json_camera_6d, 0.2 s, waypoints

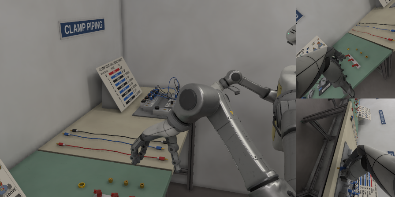R 326 19 1649, -48 52 71, -71 24 -66, 0, tips 17 39 134, 17 62 135, 7 49 68, -11 47 60. L 29 179 776, 1 95 32, 89 13 -43, 104, tips 9 10 133, 25 -112 135, 7 -113 135, -11 -113 131. Base. Camera 1469, -1 -95 -32
{"right": {"position": [0.326, 0.019, 1.649], "rotation": [0.508, 0.823, -0.253, -0.712, 0.236, -0.661], "gripper": 0.000, "thumb": [0.017, 0.039, 0.134], "index": [0.017, 0.062, 0.135], "middle": [0.007, 0.049, 0.068], "ring": [-0.011, 0.047, 0.060]}, "left": {"position": [0.029, 0.179, 0.776], "rotation": [0.448, -0.289, 0.846, 0.894, 0.131, -0.429], "gripper": 0.104, "thumb": [0.009, 0.010, 0.133], "index": [0.025, -0.112, 0.135], "middle": [0.007, -0.113, 0.135], "ring": [-0.011, -0.113, 0.131]}, "base": [0.000, 0.000, 0.000]}

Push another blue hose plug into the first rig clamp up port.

{"right": {"position": [0.304, -0.016, 1.616], "rotation": [0.441, 0.843, -0.308, -0.787, 0.199, -0.584], "gripper": 0.000, "thumb": [0.022, 0.074, 0.116], "index": [0.024, 0.027, 0.116], "middle": [0.007, 0.049, 0.068], "ring": [-0.011, 0.047, 0.060]}, "left": {"position": [0.029, 0.180, 0.776], "rotation": [0.448, -0.290, 0.846, 0.894, 0.132, -0.428], "gripper": 0.104, "thumb": [0.009, 0.010, 0.133], "index": [0.025, -0.112, 0.135], "middle": [0.007, -0.113, 0.135], "ring": [-0.011, -0.113, 0.131]}, "base": [0.000, 0.000, -0.001]}
